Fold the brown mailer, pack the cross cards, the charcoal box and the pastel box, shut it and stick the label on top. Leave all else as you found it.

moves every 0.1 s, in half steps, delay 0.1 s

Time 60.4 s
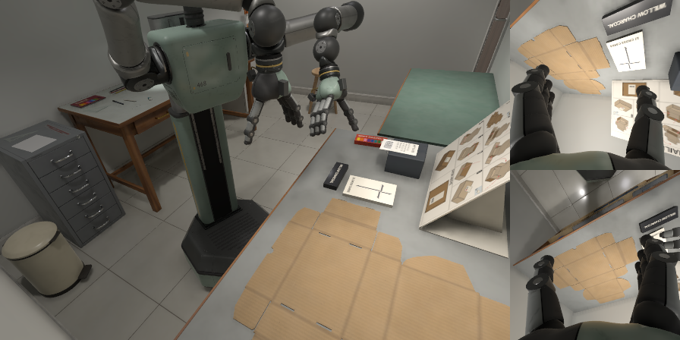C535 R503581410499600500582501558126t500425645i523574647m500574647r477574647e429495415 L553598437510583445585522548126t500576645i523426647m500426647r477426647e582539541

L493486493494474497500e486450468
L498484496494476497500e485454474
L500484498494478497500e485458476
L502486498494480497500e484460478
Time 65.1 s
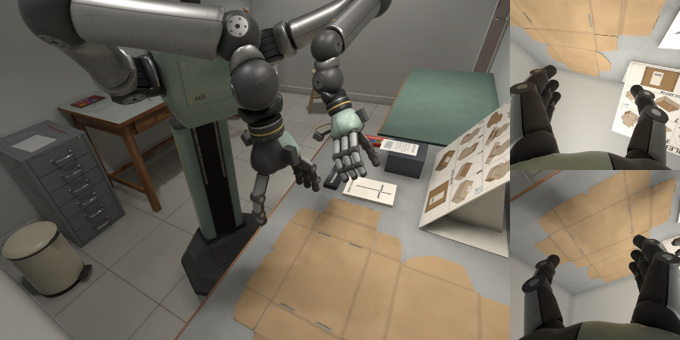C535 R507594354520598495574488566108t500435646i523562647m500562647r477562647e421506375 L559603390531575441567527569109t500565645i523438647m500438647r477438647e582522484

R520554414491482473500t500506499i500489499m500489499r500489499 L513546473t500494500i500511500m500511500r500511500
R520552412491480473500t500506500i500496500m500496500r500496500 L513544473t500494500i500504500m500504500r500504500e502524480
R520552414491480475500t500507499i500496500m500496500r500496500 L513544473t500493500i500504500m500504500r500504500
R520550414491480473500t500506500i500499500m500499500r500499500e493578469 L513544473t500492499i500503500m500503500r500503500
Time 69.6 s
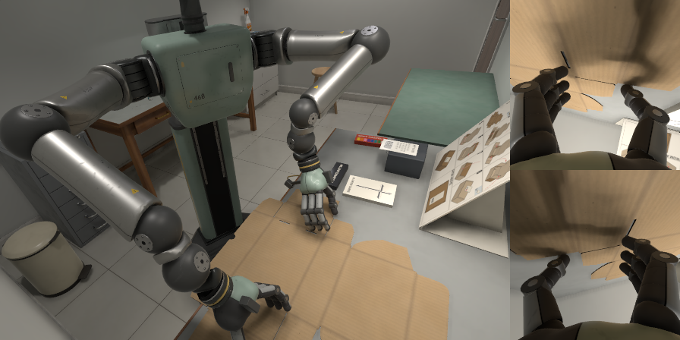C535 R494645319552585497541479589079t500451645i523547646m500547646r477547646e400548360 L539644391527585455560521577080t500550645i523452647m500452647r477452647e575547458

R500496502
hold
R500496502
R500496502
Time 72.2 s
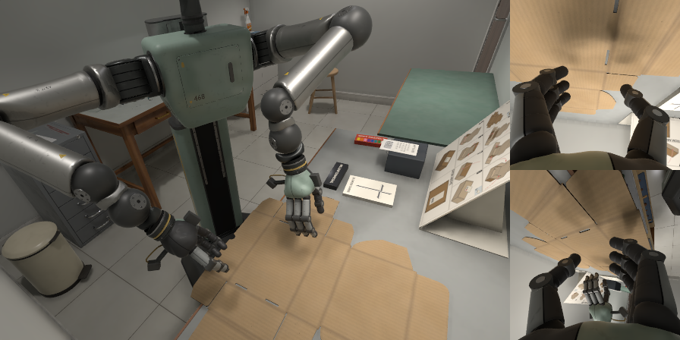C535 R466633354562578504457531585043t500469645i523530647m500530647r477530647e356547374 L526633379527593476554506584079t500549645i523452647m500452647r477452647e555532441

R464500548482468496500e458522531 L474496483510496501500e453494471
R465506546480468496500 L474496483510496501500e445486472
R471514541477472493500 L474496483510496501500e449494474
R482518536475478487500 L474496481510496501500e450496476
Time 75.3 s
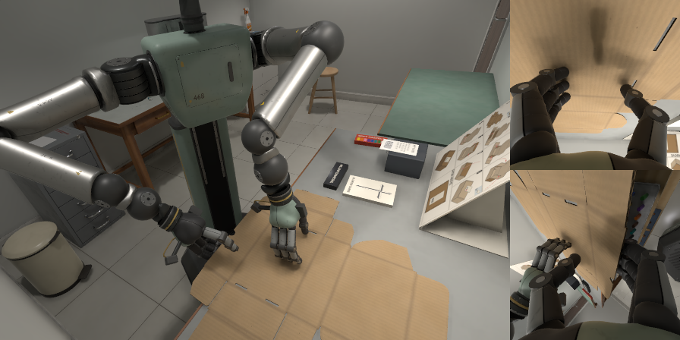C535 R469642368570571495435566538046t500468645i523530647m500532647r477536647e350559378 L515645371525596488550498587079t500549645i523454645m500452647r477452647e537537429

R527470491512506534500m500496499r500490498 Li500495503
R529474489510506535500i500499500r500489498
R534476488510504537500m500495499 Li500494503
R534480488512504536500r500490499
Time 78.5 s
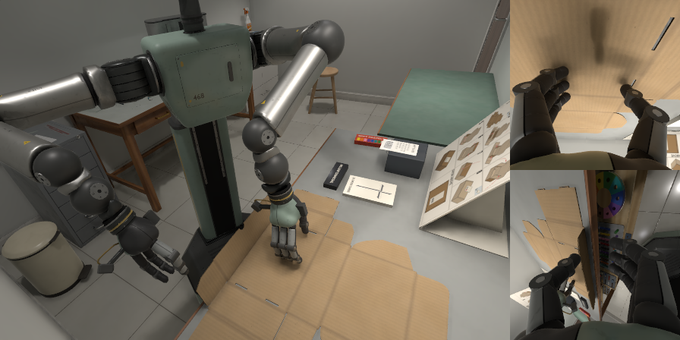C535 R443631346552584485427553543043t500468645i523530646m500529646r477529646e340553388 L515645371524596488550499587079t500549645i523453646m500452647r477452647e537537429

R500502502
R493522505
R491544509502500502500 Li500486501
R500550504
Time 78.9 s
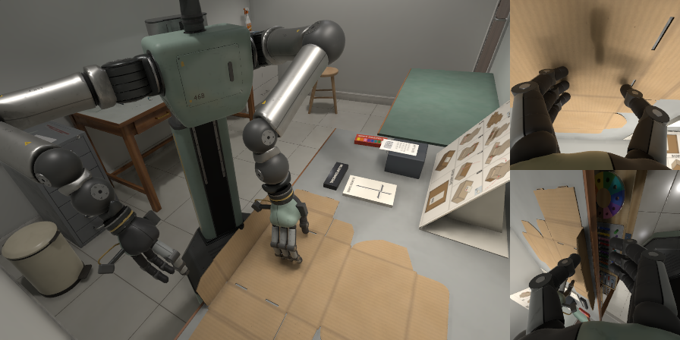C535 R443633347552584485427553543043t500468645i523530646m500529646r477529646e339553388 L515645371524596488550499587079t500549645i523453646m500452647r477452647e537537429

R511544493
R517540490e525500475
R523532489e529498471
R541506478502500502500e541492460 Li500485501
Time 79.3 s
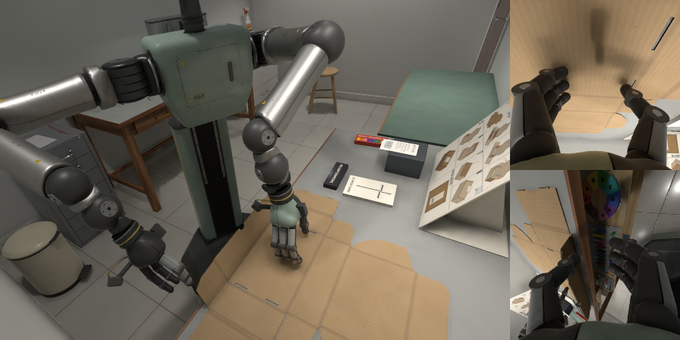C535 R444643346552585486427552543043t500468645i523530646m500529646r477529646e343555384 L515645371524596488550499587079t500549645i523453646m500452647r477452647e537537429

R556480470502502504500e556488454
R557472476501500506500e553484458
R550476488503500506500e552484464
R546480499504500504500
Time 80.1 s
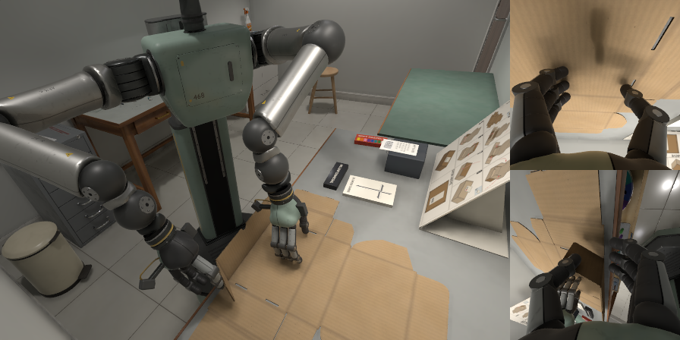C535 R463637342546588489423545546042t500469645i523530646m500529646r477529646e363550370 L515645371524596488550499586079t500549645i523453646m500452647r477452647e537537429

R530494538504500504500
R523498543503500506500 Li500484501
R517502542e525490491
R509502527502500502500
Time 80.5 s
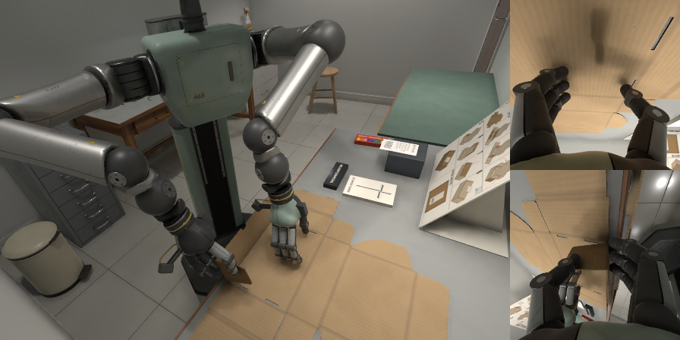C535 R469636350542590491422541547043t500468645i523530646m500529646r477530646e369548367 L515645371524596487550499586079t500549645i523453647m500452647r477452647e537537429

R503500508 Li500483500
hold
hold
hold
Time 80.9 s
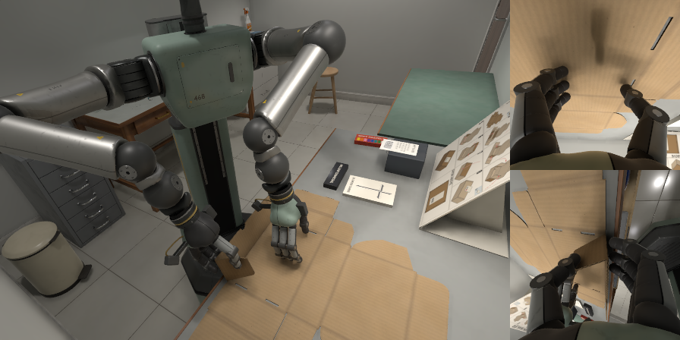C535 R470636353541591492421540547043t500468645i523530646m500529646r477530646e371547366 L516644371524596487550499586079t500549645i523453647m500452647r477452647e538537429

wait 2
R500502498t500501499
Li500483499
R502502500
hold
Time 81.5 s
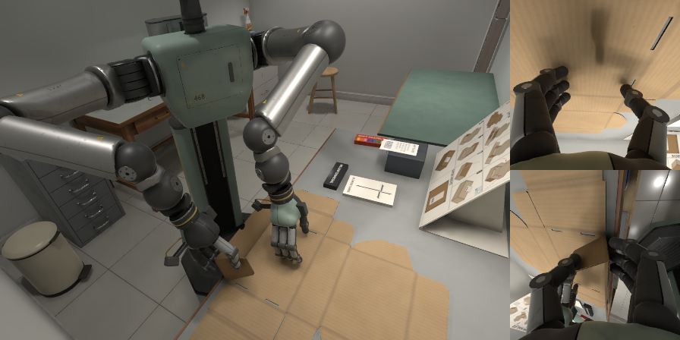C535 R470637353541591492421540547043t500469645i523530646m500529646r477530646e371547366 L516645371524596487550499586079t500549645i523453647m500452647r477452647e538537429

hold
hold
R501500506500500502500t500503500i500497500m500497500r500497500
R501502512498500502500t500504500i500495500m500496500r500495500
R500502514498500502500
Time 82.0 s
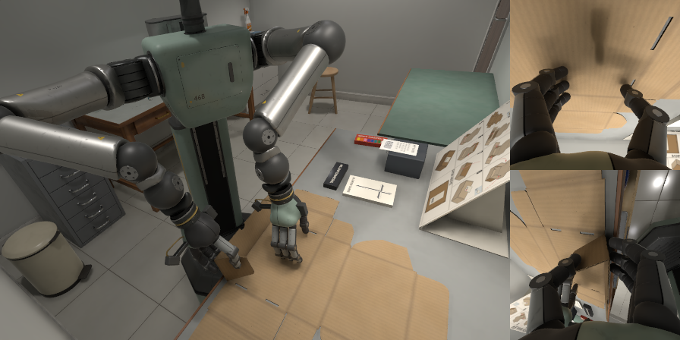C535 R471637354541591492421540547040t500470644i523528646m500528646r477528646e371547366 L516645371524596488550499586079t500549645i523452646m500452647r477452647e538537429

R500504514t500499500i500495500m500496500r500495500
R502504514498500502500i500495500m500496500r500495500
R502504514r500495500
R501502512498502502500i500495500m500496500r500495500
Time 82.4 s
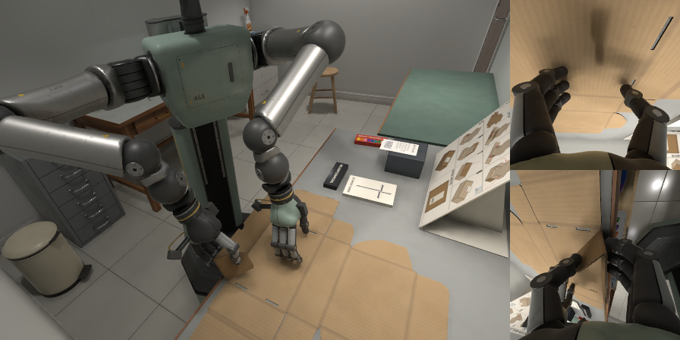C535 R471638357540591490421540547035t500470644i523523646m500524646r477523646e372547366 L516645371524596488550499586079t500549645i523452646m500452647r477452647e538537429

R500502514i500495500r500495500
R500502514i500495500m500496500r500495500 Li500483500
R500504514498500502500i500495500m500496500r500495500
R501504512t500499500i500495500r500495500
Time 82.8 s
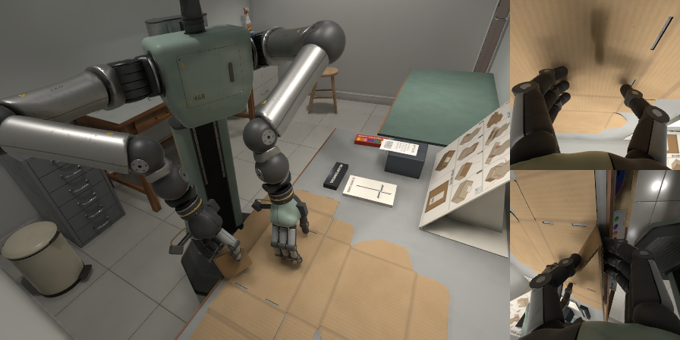C535 R470638360539591489421540547032t500469644i523517646m500520646r477517647e372547366 L516645371524596488550499586079t500549645i523452646m500452647r477452647e538537429

R503502512i500495500m500496500r500495500
R501502508i500495500r500495500
R502500504i500495500m500496501r500495500
Ri500499500m500496501r500499500
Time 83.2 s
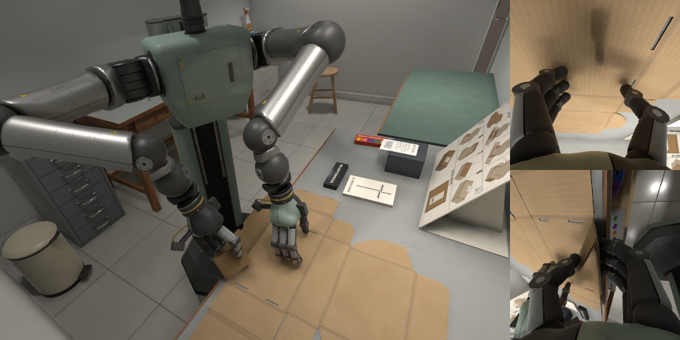C535 R470639362539591488421539547029t500468644i523512647m500516646r477512647e373548365 L516645371524596488550499586079t500549645i523452646m500452647r477452647e538537429

Rm500496501
Rm500494500
Rm500494500
Ri500499499m500498499r500498499
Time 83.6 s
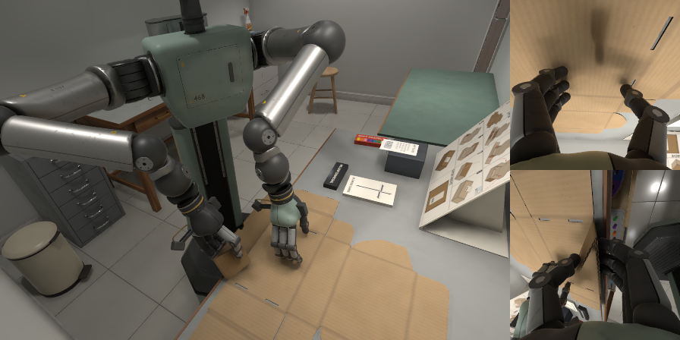C535 R470638362539591488421539547025t500468644i523512647m500511647r477512647e373548365 L516645371524596488550499586079t500549645i523452646m500452647r477452647e538537429

Rt500510498i500494498m500495497r500494498
Rt500520495i500489496m500490495r500489496 L500514504t500498500i500493501m500501500r500501500
Rt500526491i500486494m500486494r500486494 L506480515t500495500i500503501m500505500r500505500e488482499
Rt500520493m500488495 L513440528t500492500i500509500m500508500r500508500e503452512
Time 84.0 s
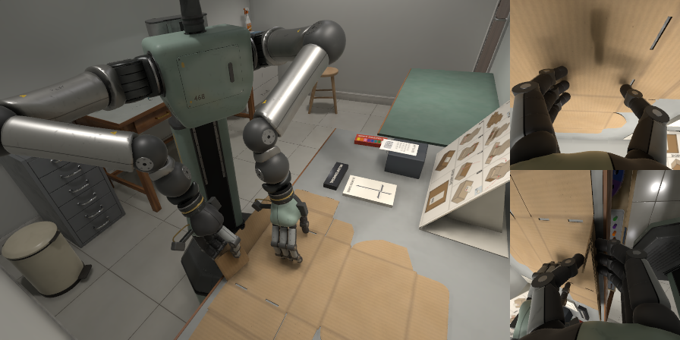C535 R471639362538592488421539547010t500478642i523506645m500506645r477506645e373548365 L516644372524596488550498586078t500549645i523450647m500453647r477453647e538537429

R500496504498502500500t500515495i500488496m500488496r500488496 L520410536t500489500i500510499m500511500r500511500e519436526
R499496506 L525410547500500500500i500509499m500511500r500511500e538438539
Rt500515494m500488495r500488495 L529438546489498509500t500491500i500508500m500512500r500512500
R502496502500500502500t500517493i500488495m500488495r500487495 L530470540480498518500t500491500i500510500m500511500r500511500
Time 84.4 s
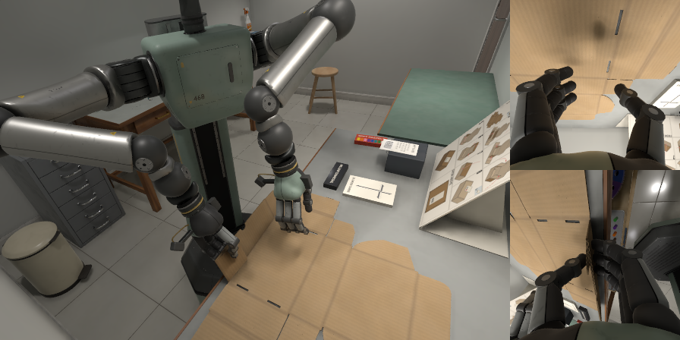C535 R470638362539591487421540547004t500481642i523502645m500503645r477503645e373547365 L520628379525596488550498586057t500539645i523461646m500465647r477465647e543525435

R502478500503500506500t500518493m500488495 L530488540473498521500t500490500i500512500m500505500r500505500
R504456500505500509500 L529494544471498523500t500495500i500505500m500505500r500505500
R495450507505500509500 L527496545471498523500t500495500i500505500
R484454516505500509500 L529498548473498523500i500501500
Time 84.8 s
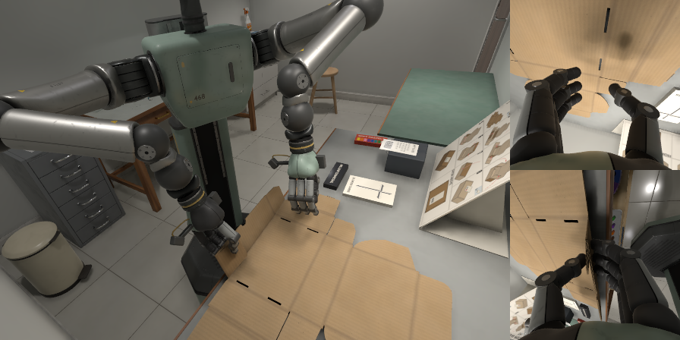C535 R470631362534594490419534548003t500481643i523501645m500502646r477502646e375543365 L527625388508594467547526585039t500530645i523471647m500473647r477473647e569524458

R475458521505500509500 L529500548471498525500t500491498i500504499m500505499r500505499e585538618
R471462523505500509500 L529500546471500525500t500498500i500502500m500500499r500500499
R469462523505500509500 L531502548471500523500m500499500r500499500
R469464525505500509500 L531502548471498523500
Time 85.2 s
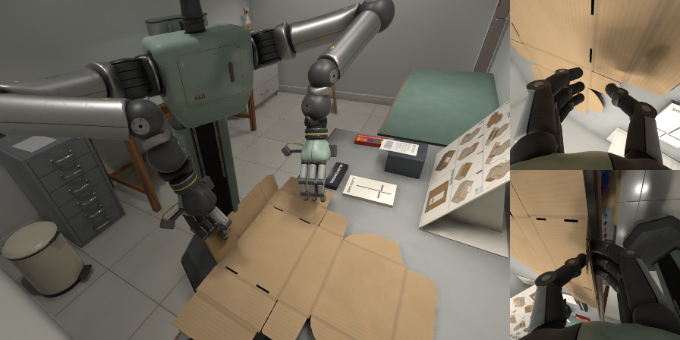C535 R465624366529596493418528549003t500481643i523502645m500502646r477502646e374539366 L532625396494586450540548578032t500526644i523474646m500476646r477476646e583531478

R467464524505502509500 L529500546471498525500
R469468523505502509500 L527500543471498523500t500501500
R480478516 L527502543471498523500
L526506539471498523500
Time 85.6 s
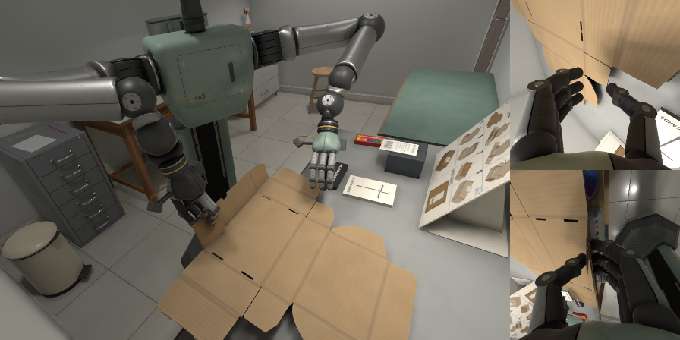C535 R459617371523597496417522551003t500481643i523502645m500502646r477502646e370536368 L539625406482572433529569566035t500527645i523474646m500474647r477474647e591546511

L523518529473498521500
L514534518478500516500
L500550496487500509500
L487558476e510530451
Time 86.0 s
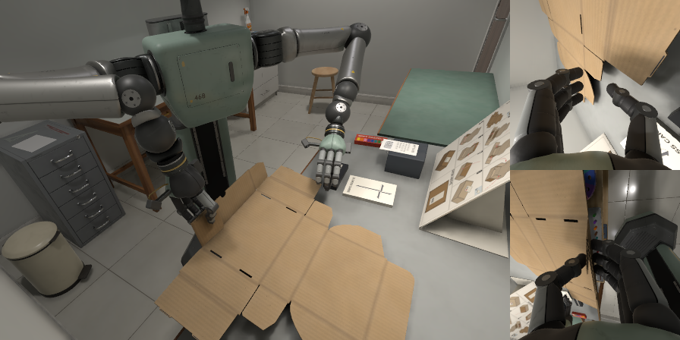C535 R459617371523597496417522551003t500481643i523502645m500502646r477502646e370535369 L543630411474557422518582554035t500527645i523474646m500474647r477474647e588556531

Rr500487493 L474540463e511530439
L470516460e508522445
L472500459e506514444
L474498461e505508442
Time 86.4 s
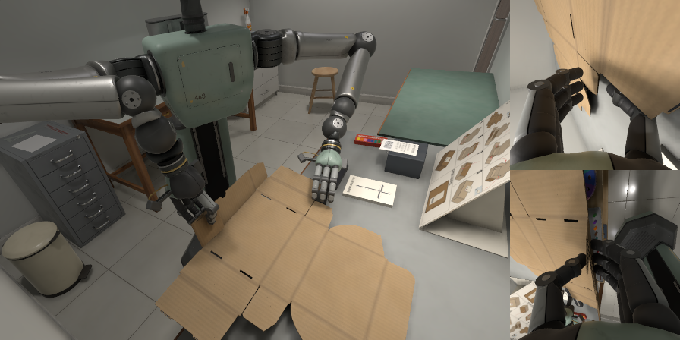C535 R459617371523597496417522551003t500481643i523502645m500502646r477502646e370535368 L538637403474556421518583553035t500527645i523474646m500474647r477474647e590561520

Re504496500 L483500476
hold
hold
L500498504
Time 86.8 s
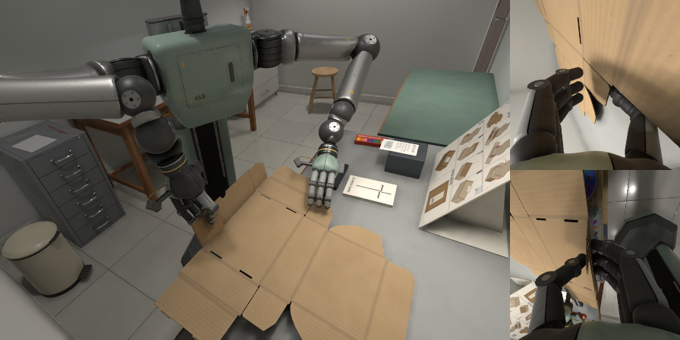C535 R459617371523597496417522551003t500481643i523502645m500502646r477502646e370534369 L535638398474556421518583553035t500527645i523474646m500474647r477474647e591562513

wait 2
R498498502
L498498500
hold
R498498502
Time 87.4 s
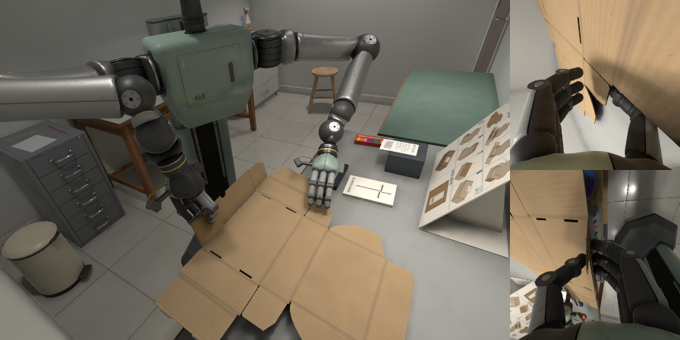C535 R458617371523597496417522551003t500481643i523502645m500502646r477502646e370535369 L535637398474556421518583553035t500527645i523474646m500474647r477474647e591562513

hold
hold
Lt500486500i500486501m500507501r500487501
Lt500485500i500485502m500514496r500485502
Lt500485499i500485501m500514495r500485501
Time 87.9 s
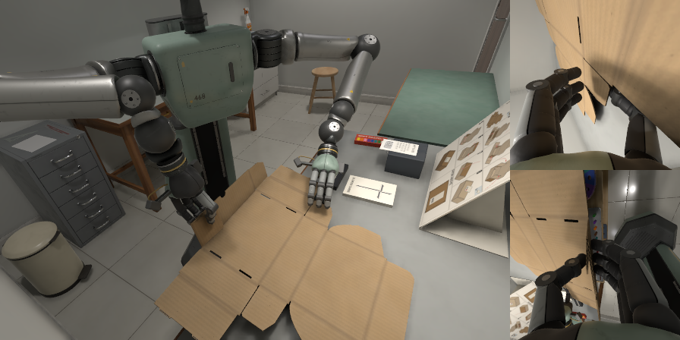C535 R458617371523597496417522551003t500480643i523502645m500502646r477502646e370535369 L535637398474556421518583553027t500522645i523468647m500477647r477468647e591562513

Lt500487498i500484500m500514495r500484500
Lt500488497i500486499m500514494r500484499
Lt500484496i500489500m500513494r500485499
Lt500483494i500492500m500513493r500488499
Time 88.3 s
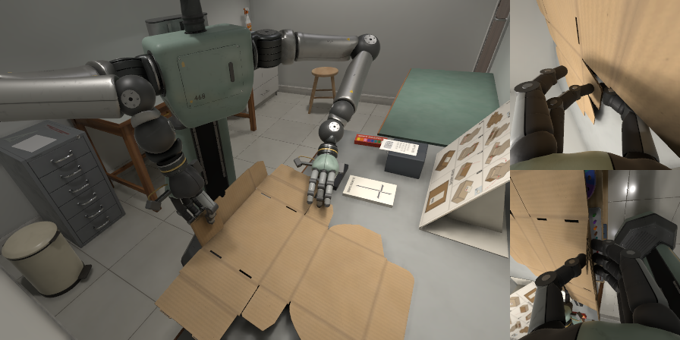C535 R458617371523597496417522551003t500480643i523502645m500502646r477502646e370535369 L535637398474556421518583553001t500509644i523449648m500491642r477449648e591562513

Lt500482493i500494500r500491499
Li500494500r500493499
Lr500494500
Lt500489493i500495500r500495500
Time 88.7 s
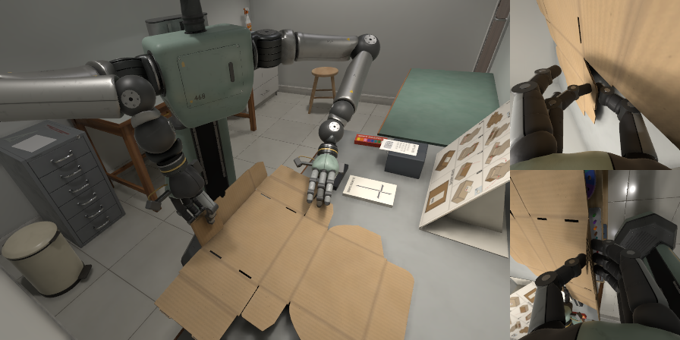C535 R458617371523597496417522551003t500480643i523502645m500502646r477502646e370535369 L535637398474556421518583553000t500504644i523441648m500489643r477438647e591562513

Lt500491493i500495500r500496500
L498498502502500498500
R498500502 L498494500513500489500
R498504502498500498500i500488494m500490495r500487492 L498488496524500481500
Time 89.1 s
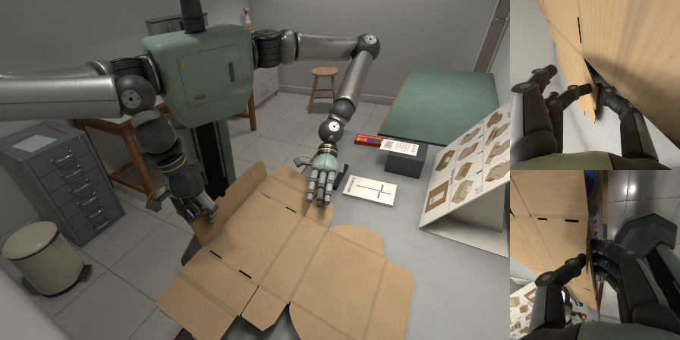C535 R458617371523597496417522551003t500480643i523502645m500502646r477502646e370535369 L535637398474557422518582554000t500506643i523436648m500489642r477433647e591562512

R496508502 L499480492527500477500
R496510502498500498500 L499478492529500475500
R498510502498500496500 L497478490529498475500
R498510504498500496500 L495478487529498473500e479434387
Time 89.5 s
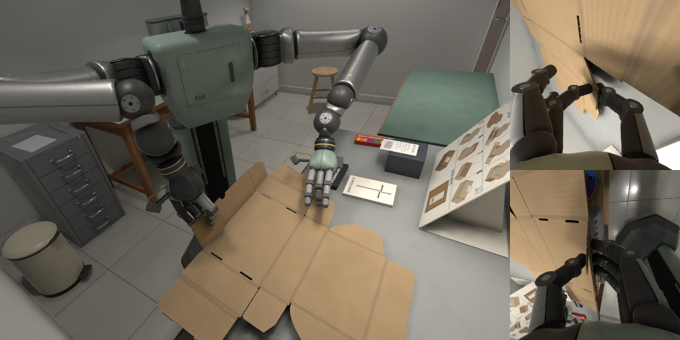C535 R458619371525597495417524551003t500480643i523502646m500502646r477501645e369536369 L535633396487577437532563570000t500506643i523436648m500490642r477433647e591551496

R496512504 L492482485529500473500e467432382
R496516504498500496500 L490482483529500473500e455434380
R496520502496500496500 L488488481527500473500
R496520504494500495500 L484492480527500473500
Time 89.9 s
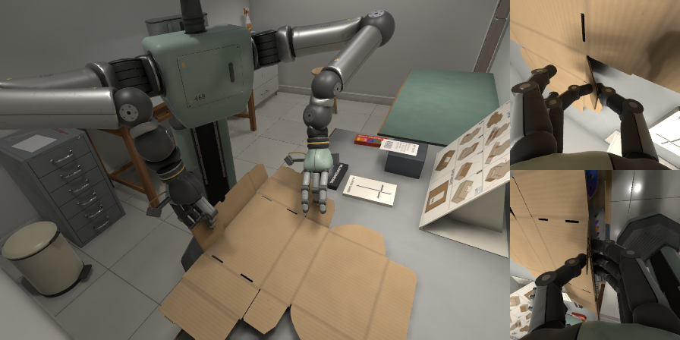C535 R458622371527596494418526551003t500480643i523502646m500502646r477501645e367538369 L534631393501587452541544580000t500506643i523436648m500490642r477433647e585540478

R497524506495500493500t500518493i500487492 L482496480527500473500
R497530506495500493500 L482502480527502473500
R496536504495500491500 L480510480525504473500
R496542504495500491500 L480516482523504474500e413490412
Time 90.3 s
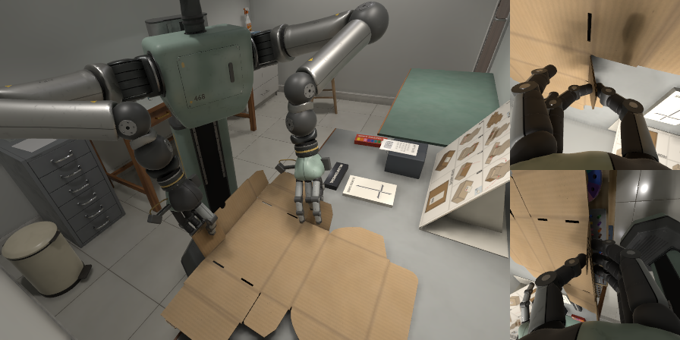C535 R457628371531595491419532550003t500480643i523502645m500502646r477501645e364542370 L531631389519593469548519586000t500506643i523436648m500490642r477433647e571532456

R493548505493498489500 L479520488520504480500e420488428
R495546507493498489500 L483522492516504486500e428486445
R495526506495500493500 L490514497e457492471
L496504502502500498500e487500490
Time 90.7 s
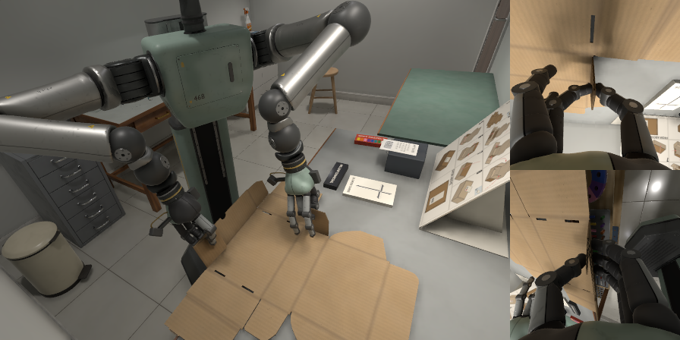C535 R456638372538592488421539548003t500480643i523502645m500502646r477501645e359549372 L527635386531593481552500585000t500505643i523436648m500490642r477433647e554529441

Le498504498
L502500502
hold
R500498502
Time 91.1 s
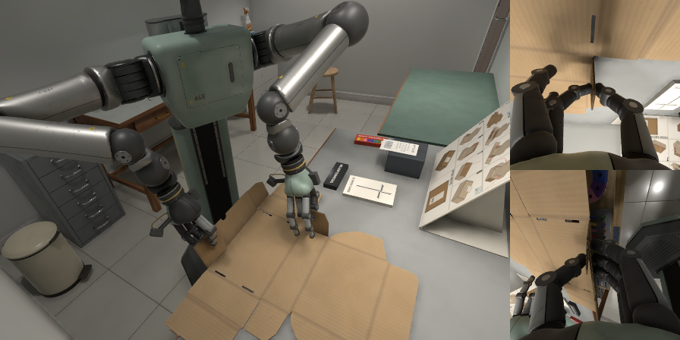C535 R456638372538591487422540548003t500480643i523502645m500502646r477501645e358550373 L528636386531593482552500586000t500505643i523436648m500490642r477433647e552529440

Rt500481501i500509501m500509501r500509501
Rt500477503i500510503m500510503r500510503
Rt500477502i500515505m500515505r500515505
Rt500481501i500515504m500515504r500515504
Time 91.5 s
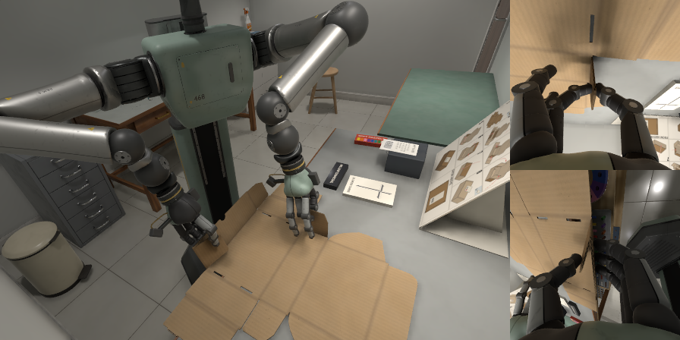C535 R456638372539591487422540548025t500466645i523509647m500509647r477508647e358550373 L527636386531593481552500585000t500505643i523436648m500490642r477433647e552529440

Rt500490502i500515504m500516504r500515504
R500500502t500495502i500516503m500516503r500516503
Rt500497502i500516502m500516502r500516502
Rt500496502i500516501m500516501r500516501
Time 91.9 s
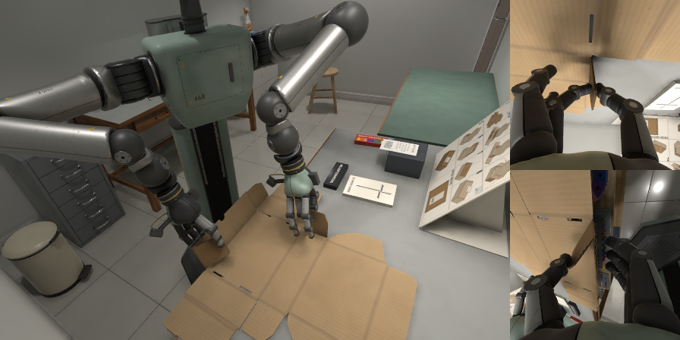C535 R456639372539591487422540548057t500453647i523528652m500528652r477527652e358550373 L527636386531593481552500585000t500505643i523436648m500490642r477433647e552529440

Rt500495501i500516500m500516500r500516500
Rt500494501i500516499m500516499r500516499
Rt500494501i500516499m500516499r500516499
Rt500494501i500516498m500516498r500516499
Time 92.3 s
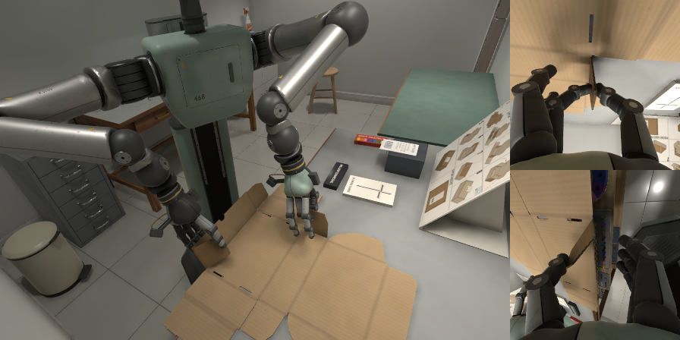C535 R456639372539591487422540548081t500447648i523547652m500547653r477546652e358550373 L527636386531593481552500585000t500505643i523436648m500490642r477433647e552529440

Rt500493500i500513498m500514498r500512499
Rt500492500i500511498m500512498r500510499
Rt500492499i500508498m500509498r500509498
R502496504t500492499i500507499m500508498r500508499
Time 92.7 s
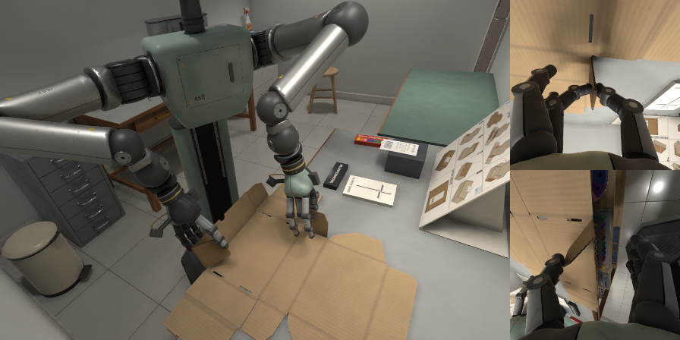C535 R456639372539591487422540548107t500439649i523563650m500564651r477561651e358550373 L527636386531593481552500585000t500505643i523436648m500490642r477433647e552529440

Rt500492498i500506499m500507498r500507498
Rt500493498i500505499r500506498
R502498502t500494498i500504499r500504499
Rt500496499
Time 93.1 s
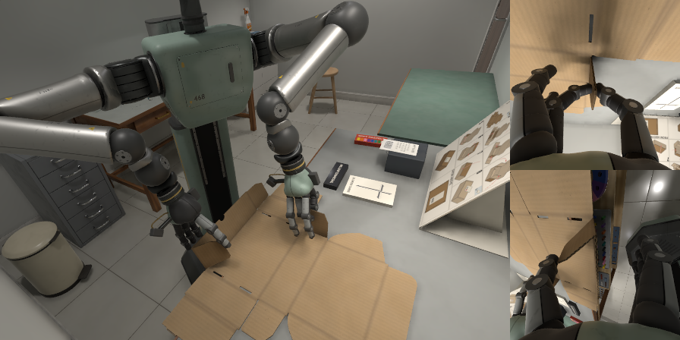C535 R456638372539591487422540548122t500431647i523570649m500571649r477570649e358550373 L527636386531593481552500585000t500505643i523436648m500490642r477433647e552529440

Rt500497499i500502499m500501499
Rt500497499i500502499m500502499r500501499
Rt500497499r500502499
Rt500497499m500502499
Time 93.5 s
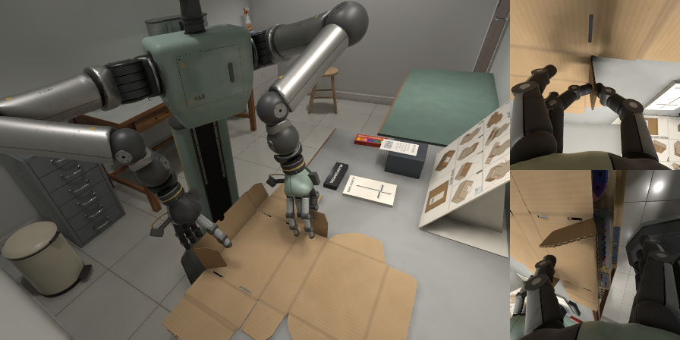C535 R456638372539591487422540548126t500428646i523573648m500573648r477572648e358550373 L527636386531593481552500585000t500505643i523436648m500490642r477433647e552529440

R502498504504500502500i500501499m500501499r500502499
R511498507513500512500t500498500
R521500508524498521500e577472462
R527500509529498525500
